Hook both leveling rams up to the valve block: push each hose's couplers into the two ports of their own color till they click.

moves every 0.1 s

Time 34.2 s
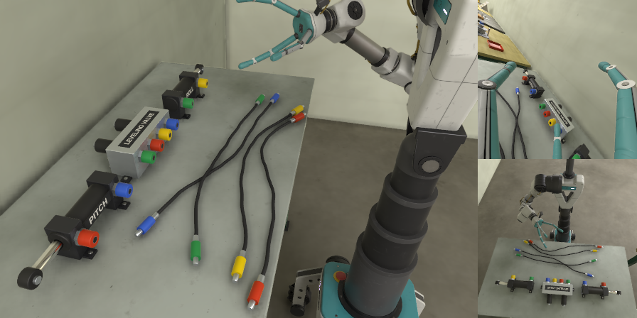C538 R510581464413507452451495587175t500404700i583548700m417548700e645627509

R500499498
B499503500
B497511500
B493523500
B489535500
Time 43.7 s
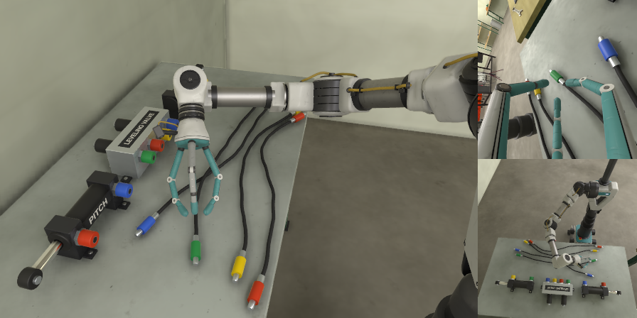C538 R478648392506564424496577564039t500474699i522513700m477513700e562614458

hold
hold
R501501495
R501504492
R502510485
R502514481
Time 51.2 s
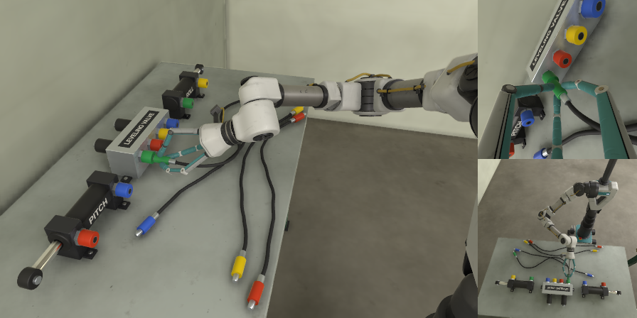C538 R453649440417551522550586487016t500488697i513508698m486508698e591620468

R483497504t500521493
R481498504t500527488i459476477m541477478
R482499504
R483500504
R488501503
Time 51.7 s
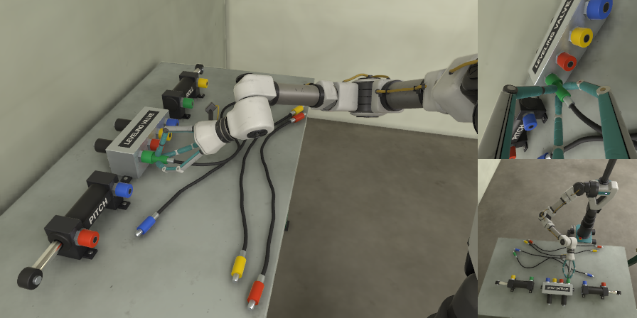C538 R451648440417552522550586487014t500494693i514511698m487511698e588620467

R494502501t500520492
R501503499
R506503498
R509503497
R508502497t500523490i458478478m541478478
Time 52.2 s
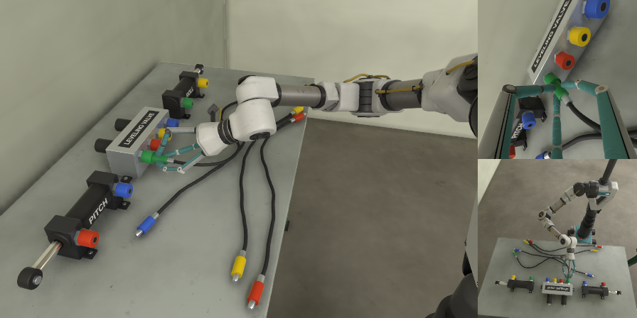C538 R452648440417551522549586487014t500490695i514506698m486506698e590620467

hold
Rt500526488i459481478m541481478
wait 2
Rt500513495i478490491m522490491
R504500498t500499500i500499500m500499500
Ri501500500m499500500
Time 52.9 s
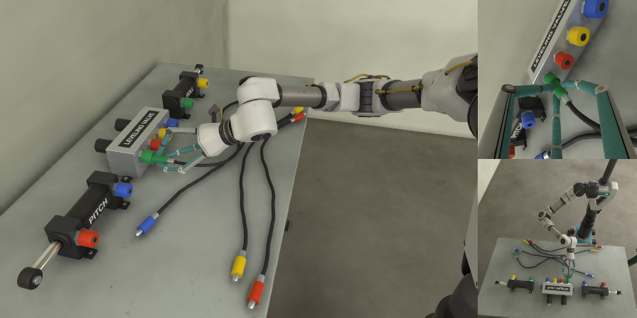C538 R452649440417551522549586487017t500488696i515506699m484506699e591620467

Rt500499500i501501500m499501500
Rt500500499i501501499m499501499
R503499498t500499500i501502500m499502500
R506495497m499502500e503494504
R511489496i501501500
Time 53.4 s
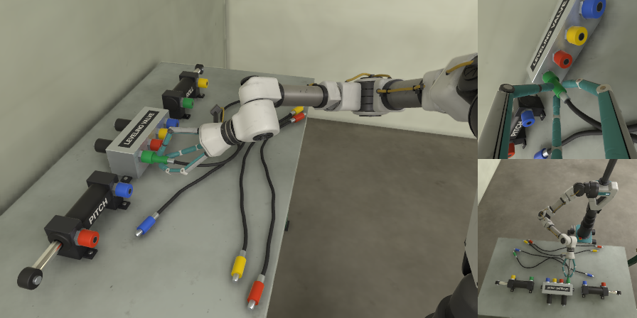C538 R454648439417551522550586487022t500486696i517508699m483508699e591620468

R521478492
R531471486500498500500t500496501i503502500m497502500
R541470474501493499500t500492502i505504500m496504500
R547476463501487498500t500491503
R549484453501481497500t500493502
